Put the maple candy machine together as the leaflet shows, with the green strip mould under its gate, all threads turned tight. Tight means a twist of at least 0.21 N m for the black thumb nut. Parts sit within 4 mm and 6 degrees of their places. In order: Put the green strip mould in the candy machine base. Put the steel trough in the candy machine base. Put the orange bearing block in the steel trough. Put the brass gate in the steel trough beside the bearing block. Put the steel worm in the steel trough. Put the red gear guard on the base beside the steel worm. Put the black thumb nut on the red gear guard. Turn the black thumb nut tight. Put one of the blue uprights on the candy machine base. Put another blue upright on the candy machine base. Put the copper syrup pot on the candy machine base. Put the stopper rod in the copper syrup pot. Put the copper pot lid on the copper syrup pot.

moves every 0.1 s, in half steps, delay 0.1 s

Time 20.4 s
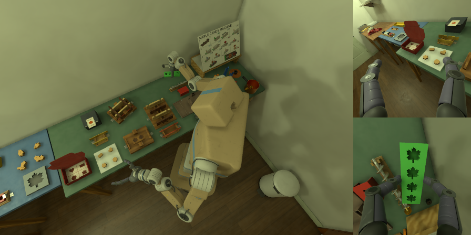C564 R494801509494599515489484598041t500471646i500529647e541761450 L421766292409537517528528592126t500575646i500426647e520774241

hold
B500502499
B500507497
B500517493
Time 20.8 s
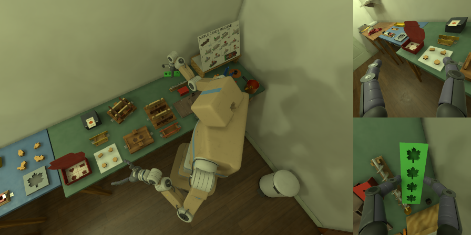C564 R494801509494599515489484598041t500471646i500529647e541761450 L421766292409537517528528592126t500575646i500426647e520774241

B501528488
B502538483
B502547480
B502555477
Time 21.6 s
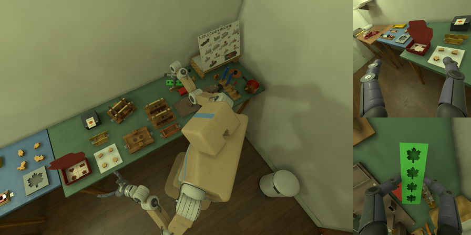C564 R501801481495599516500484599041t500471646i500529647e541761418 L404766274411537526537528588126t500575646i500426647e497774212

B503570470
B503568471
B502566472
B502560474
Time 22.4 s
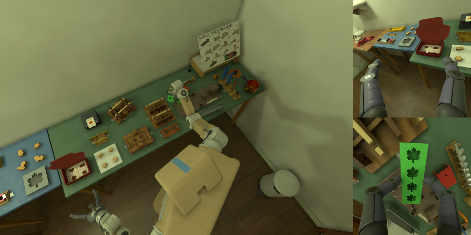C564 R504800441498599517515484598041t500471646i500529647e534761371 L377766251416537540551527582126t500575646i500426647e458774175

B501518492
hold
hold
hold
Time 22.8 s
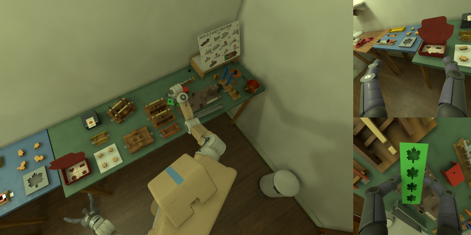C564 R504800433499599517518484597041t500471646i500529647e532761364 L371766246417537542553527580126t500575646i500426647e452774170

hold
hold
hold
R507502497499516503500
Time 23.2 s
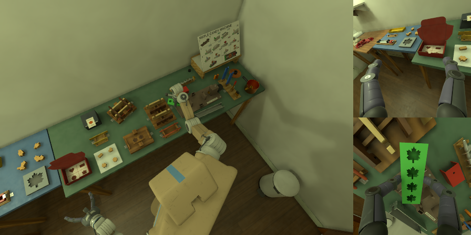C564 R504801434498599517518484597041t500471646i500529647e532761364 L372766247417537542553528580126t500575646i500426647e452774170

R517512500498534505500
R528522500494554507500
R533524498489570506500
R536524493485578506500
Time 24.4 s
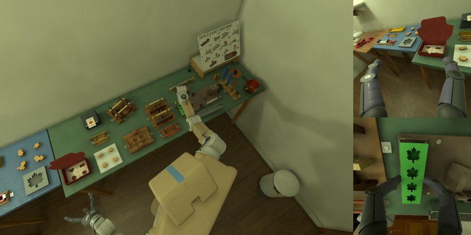C564 R514817432501600499587500549041t500471646i500529647e534758367 L372766247417537542553528580126t500575646i500426647e452774170

hold
hold
hold
hold
R498500501
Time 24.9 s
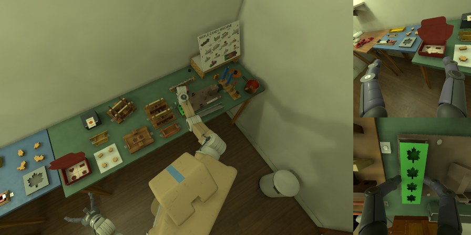C564 R514818432500600499587500550041t500471646i500529647e534758367 L372766247417537542553528580126t500575646i500426647e452774170

R496506501
R496512501503500501500
R499512498
R501508497
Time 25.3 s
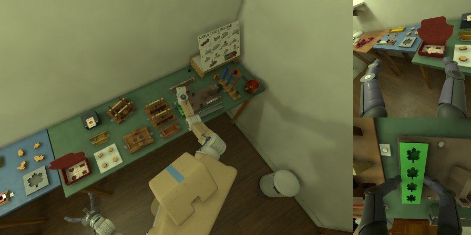C564 R513820433500600500587500550041t500471646i500529647e533758368 L372766247417537542553528580126t500575646i500426647e452774170

hold
hold
hold
Rt500507498i500489497
Rt500499500i500499500
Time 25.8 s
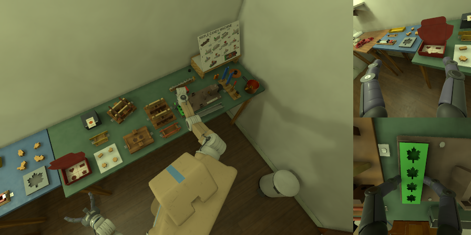C564 R513821433500600500587500550041t500471646i500529647e533758368 L372766247417537542553528580126t500575646i500426647e452774170

Rt500498500i500502500
Rt500496500i500504500
Rt500491500i500510500
Rt500480499i500521499
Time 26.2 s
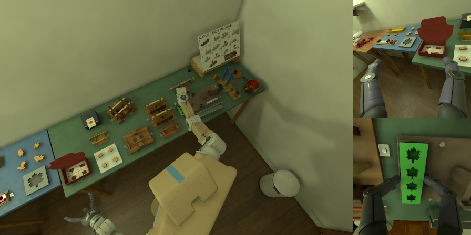C564 R513821433500600500587500550048t500467646i500532647e533758368 L372766247417537542553528580126t500575646i500426647e452774170

Rt500484500i500516500
Rt500491500
hold
hold
R501488497
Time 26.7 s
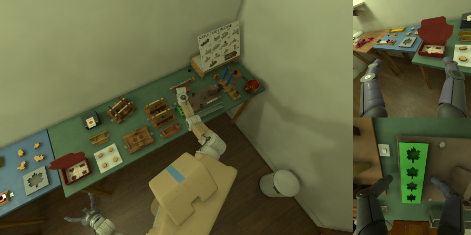C564 R513821433500600500587500550082t500451646i500549647e533758368 L372766247417537542553528580126t500575646i500426647e452774170

R500474496
R500456496
R500438496
R505432496505504502500
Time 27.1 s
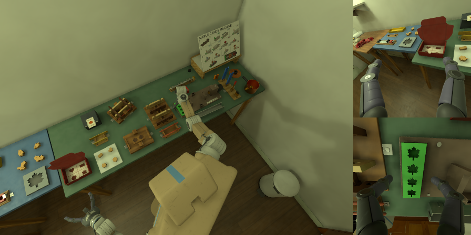C564 R513815433500600501587500550082t500451646i500549647e534758367 L372766247417537542553528580126t500575646i500426647e452774170

R513444495515514507500
R531458491527522515500
R553470487538528522500
R576482486544534526500
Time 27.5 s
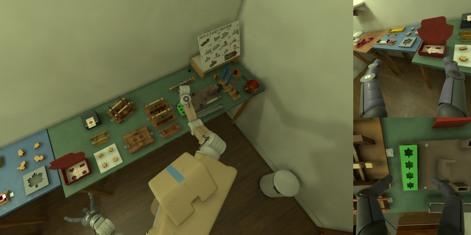C564 R517804432493599515592500540082t500451646i500549647e538764363 L372766247417537542553528580126t500575646i500426647e452774170

R594492488545536530500
R608500492545540528500
R620506496542548527500
R614514498536554521500
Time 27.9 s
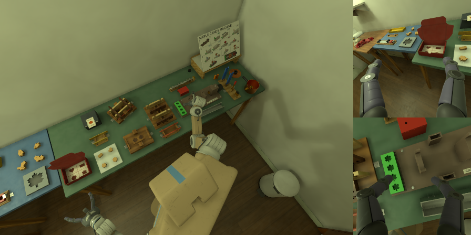C564 R536803431482585549598511516082t500451646i500549647e540777343 L372766247417537542553528580126t500575646i500426647e452774170

R604520497528560513500e431492459
R585518500520564503500e486506463
R573516500514570497500e529518468
R555514499507570491500e533514492
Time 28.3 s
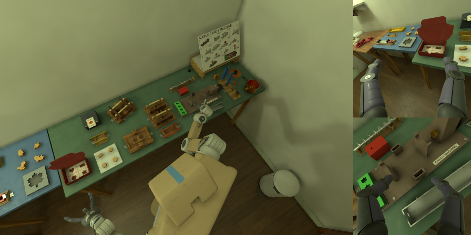C564 R556806432501573568595520477082t500451646i500549647e526776334 L371766247417537542553528580126t500575646i500426647e452774170

R540512492501568485500e504496522
R529508485497566480500
R521504477494562479500
R517500472494560479500e435454548
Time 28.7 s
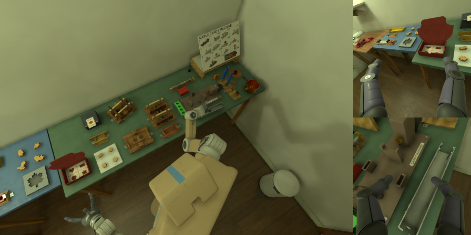C564 R564808430538570560576512437082t500451646i500549647e528776336 L372766247417537542553528580126t500575646i500426647e452774170

R514500469494556479500e429446544
R508500469496546482500e441448535
R505498474498534488500e457458527
R504498483497520493500e472472517
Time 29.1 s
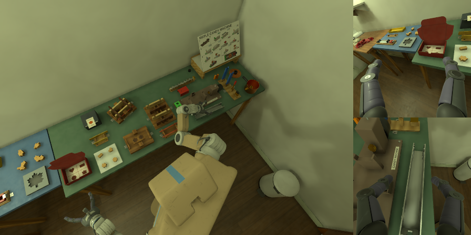C564 R568808424565565539550502413082t500451646i500549647e516767344 L371766247417537542553528580126t500575646i500426647e452774170

R504498492499508496500
R501498497
hold
hold
hold
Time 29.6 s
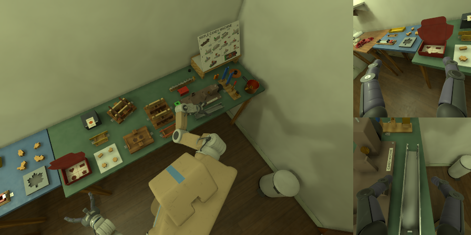C564 R568808422569564535544501410082t500451646i500549647e513764346 L372766247417537542553528580126t500575646i500426647e452774170

R507514502t500506500i500495500
R515532505
R522544509
R522546509t500501500i500495500
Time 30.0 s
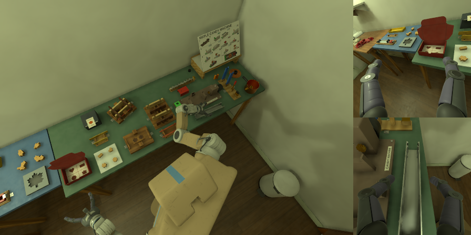C564 R570813423569564534544500410073t500456646i500545647e514765347 L372766247417537542553528580126t500575646i500426647e452774170

R518540508t500501500i500495500
R513526506t500501500i500495500
R507512502t500504500i500495500
R504502499t500505500i500495500
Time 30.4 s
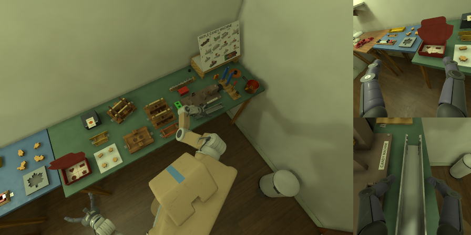C564 R573820425569564534544500410067t500457646i500540647e518766349 L372766247417537542553528580126t500575646i500426647e452774170

Rt500505500i500495500
Rt500505500i500495500
Rt500505500i500495500
Rt500505500i500495500
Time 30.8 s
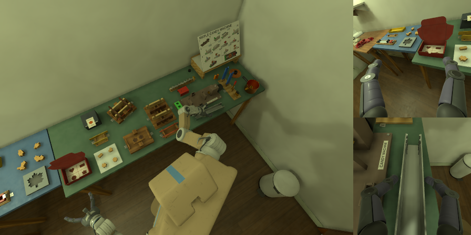C564 R573821425569564534544501410055t500463646i500535647e518766349 L372766247417537542553528580126t500575646i500426647e452774170

Rt500505500i500495500
Rt500505500i500495500
Rt500505500i500495500
Rt500505500i500499500
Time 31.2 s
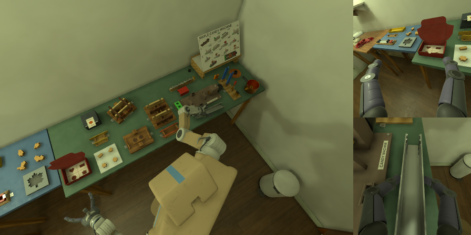C564 R573821425569564534544500410044t500469646i500530647e519766349 L372766247417537542553528580126t500575646i500426647e452774170

Rt500506499i500490498
Rt500518494i500472490
Rt500530488i500456479
Rt500533486i500453475
R501488497t500533485i500453474
R501478497
R502464499
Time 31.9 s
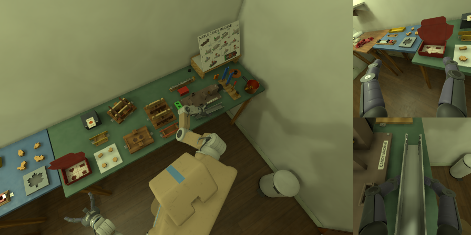C564 R573821425569564534544500410039t500472646i500528646e518766348 L372766247417537542553528580126t500575646i500426647e452774170

R501458497
R499456498
R499462498
R499476498
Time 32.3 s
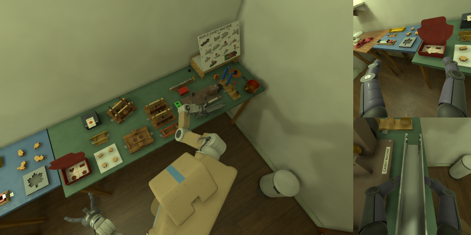C564 R573813425569564534545501410039t500473645i500528646e517765348 L372766247417537542553528580126t500575646i500426647e452774170

R501488497
hold
hold
R495488510504494494500
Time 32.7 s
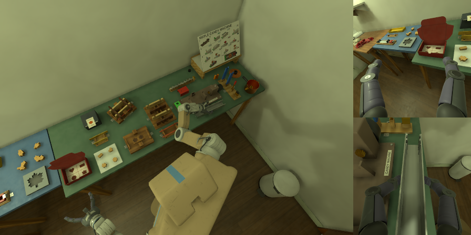C564 R573811425569564534544500410039t500473645i500528646e516765349 L372766247417537542553528580126t500575646i500426647e452774170

R490476525510486488500
R483462540518476480500
R477450553525468476500
R470440558530462472500
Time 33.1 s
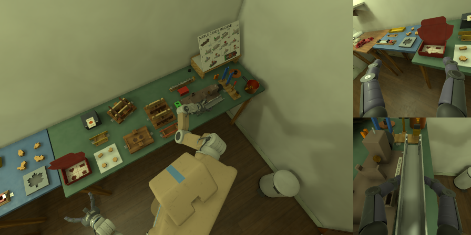C564 R570805432570553548555503417039t500473645i500528646e516767346 L372766247417537542553528580126t500575646i500426647e452774170

R463434556531456474500
R456428548531450475500
R450428538529448481500
R442428528528446483500
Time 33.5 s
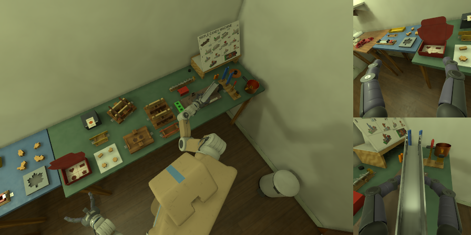C564 R562791444556527578580506440039t500473645i500528646e522774336 L372766247417537542553528580126t500575646i500426647e452774170

R436430518527446486500
R427432506523442487500
R423436495519442489500e583524465
R416440482517440489500
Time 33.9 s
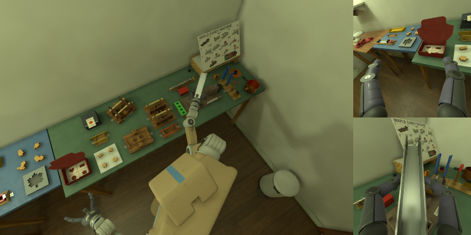C564 R546777448522509597597505477039t500473645i500528646e534781326 L372766247417537542553528580126t500575646i500426647e452774170

R410446472514440491500
R405452463510440492500
R400460454507438491500
R396468445503438490500
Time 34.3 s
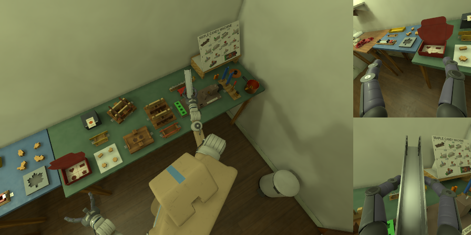C564 R525767442480500598598498520039t500473645i500528646e551783321 L372766247417537542553528580126t500575646i500426647e452774170

R400476439498440488500
R401484435495440487500
R401494430494440485500
R402502428492440484500
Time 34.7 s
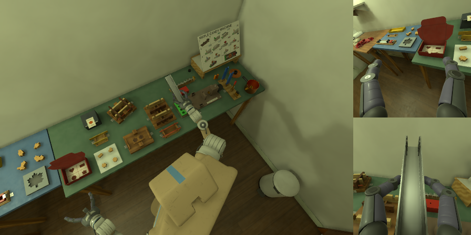C564 R502765429441506581580491559039t500473645i500528646e567781325 L372766247417537542553528580126t500575646i500426647e452774170

R406510426487442482500
R415518427485444478500
R421526427485444476500
R435530435485450476500
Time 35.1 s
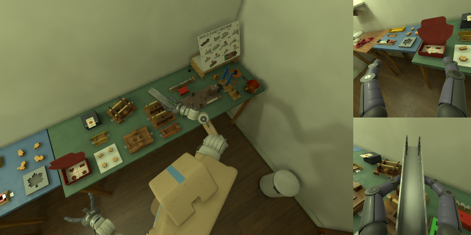C564 R482769413416523549548489587039t500473645i500528646e576776338 L372766247417537542553528580126t500575646i500426647e452774170

R451528448487458477500
R467522463491468482500
R478514476493478488500
R491502486
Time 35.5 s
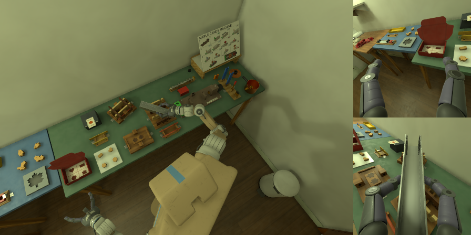C564 R472777402411539522521492598039t500473645i500528646e575768354 L372766247417537542553528580126t500575646i500426647e452774170

R498496494499496498500
hold
hold
hold
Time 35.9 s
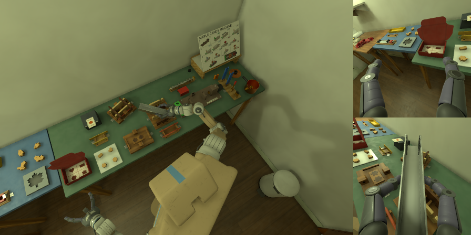C564 R471777401411541519517493598039t500473645i500528646e574766357 L372766247417537542553528580126t500575646i500426647e452774170

hold
R499492498
hold
hold
hold
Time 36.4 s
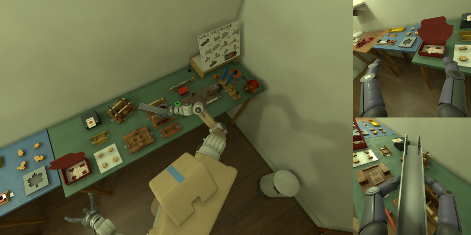C564 R471777401411541519517493598039t500473645i500528646e574766357 L372766247417537542553528580126t500575646i500426647e452774170

B499499500
B498496501
B495492503
B492487505
R504496500 B489482507
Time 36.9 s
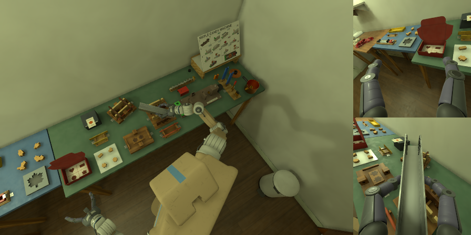C564 R471777401411541519517493598039t500473645i500528646e575766358 L373766247417537542553527580126t500575646i500426647e454774171

B486477508
B483472509
B481469511
B479465512
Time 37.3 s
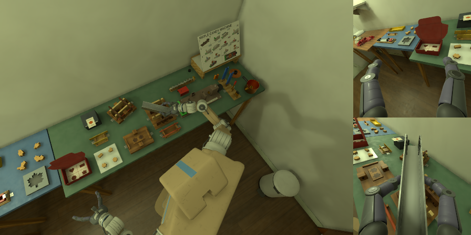C564 R478777405410541517515493599039t500473645i500528646e583766364 L383766249416537540551528582126t500575646i500426647e465774174

B477461513
B475457515
B474456516
B471453517
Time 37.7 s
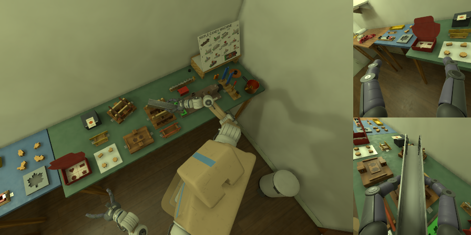C564 R487777411410541514512493599039t500473645i500528646e595766375 L397766251415537537548528583126t500575646i500426647e485774180

B470451517
B469448517
B469447518
B469446519
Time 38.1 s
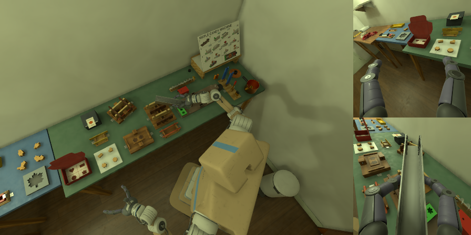C564 R500777420409541509507493600039t500473645i500528646e610766389 L419766256413537533544528585126t500575646i500426647e510774189

B468446519
B468447518
B468446519
B469447518
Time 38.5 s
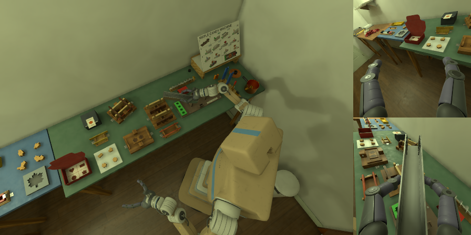C564 R516777432409541504501493600039t500473645i500528646e626766406 L445766264411537527539528588126t500575646i500426647e537774201

B469448518
B470450517
B472453517
B473454516
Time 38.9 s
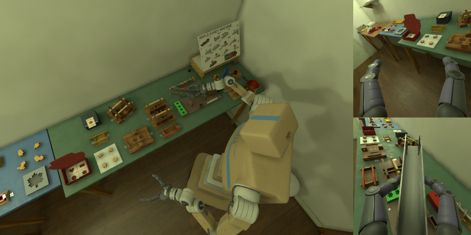C564 R530777444409541499495493600039t500473645i500528646e640766423 L467766272410537523534528590126t500575646i500426647e562774214

B475458514
B477461513
B479465513
B481468512
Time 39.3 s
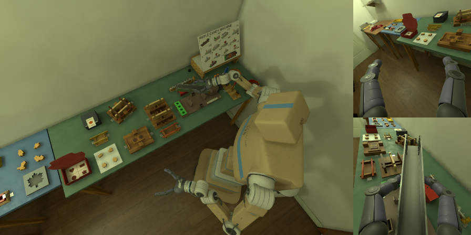C564 R540777454409541495491493599039t500473645i500528646e651766438 L485766279409537519530528591126t500575646i500426647e582774225

B483472510
B486477508
B488480506
B491485505
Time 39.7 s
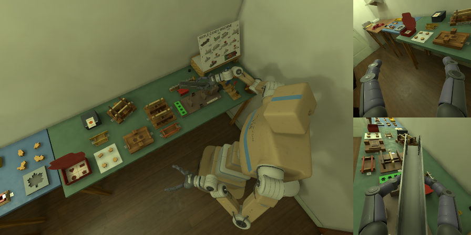C564 R547777460409541492488493599039t500473645i500528646e658766448 L497766284408537516527528592126t500575646i500426647e596774233

B494490503
B497495502
hold
hold
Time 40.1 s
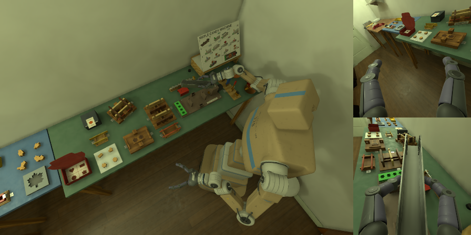C564 R549777463409541491487493599039t500473645i500528646e661766452 L502766286408537515526528592126t500575646i500426647e601774237

hold
hold
R503496497
R501500491500494496500
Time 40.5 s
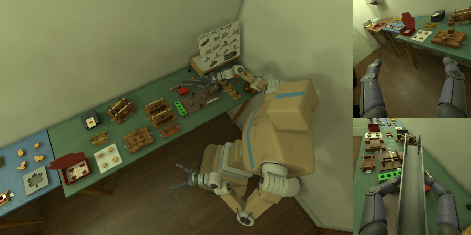C564 R549777463409541491487493599039t500473645i500528646e661766452 L501766286408537515526528592126t500575646i500426647e601774237

R498506484501484491500
R495514474500474483500
R491524465502468476500
R490540461503466473500
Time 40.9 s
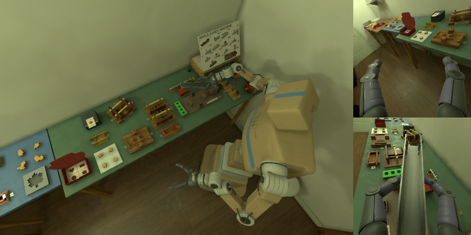C564 R549779460412545484479494598039t500473645i500528646e657763456 L502766286408537515526528592126t500575646i500426647e601774237

R488554462505464473500
R492554473505472479500
R498546488503484486500
R502540495502492493500
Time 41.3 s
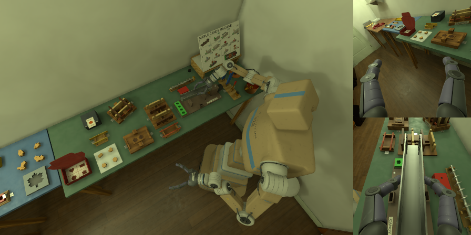C564 R546791452430562465454498589039t500473645i500528646e645756462 L501766286408537515526528592126t500575646i500426647e601774237

R503532497
R503520497
R503510497
hold
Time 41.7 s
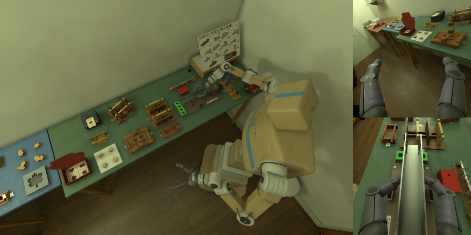C564 R546799452433564462450499587039t500473645i500528646e643757461 L502766286408537515526528592126t500575646i500426647e601774237

hold
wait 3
R504496499
hold
hold
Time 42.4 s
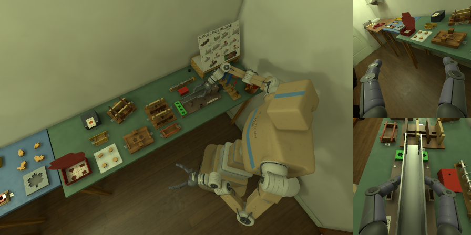C564 R546800452433564463451499587039t500473645i500528646e643757461 L502766286408537515526528592126t500575646i500426647e601774237

hold
R500500494
R497506493497500499500
R498516494
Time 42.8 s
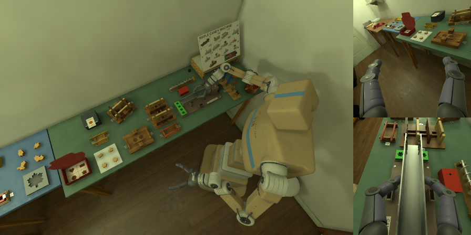C564 R546800451433564462450500587039t500473645i500528646e643757460 L502766286408537515526528592126t500575646i500426647e601774237

R501524497
R503522497
R503514497
R501506497
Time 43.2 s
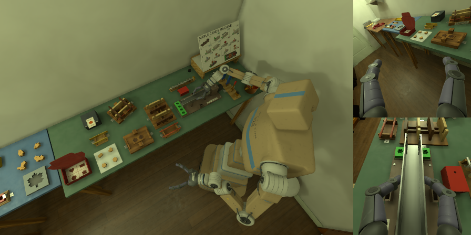C564 R546805451434564462450501587039t500473645i500528646e642759459 L501766286408537515526528592126t500575646i500426647e601774237

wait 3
R502498499t500525491i500462483
Rt500509498i500486497
Rt500499500i500501500
Rt500497500i500503500
Rt500496500i500505500
